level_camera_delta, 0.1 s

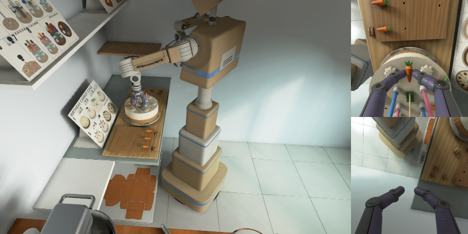R 47 783 1668, -1 100 0, -99 -1 -13, 19, tips 0 -18 146, 0 17 146. L -234 898 1237, 0 100 0, -100 0 6, 9, tips 0 13 146, 0 -13 147. Base. Camera 1893, 2 62 78, 100 -3 0

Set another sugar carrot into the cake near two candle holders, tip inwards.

R500500500500500500501t500500500i500500500 L501504501500500500491t500497499i500505499 B500500500
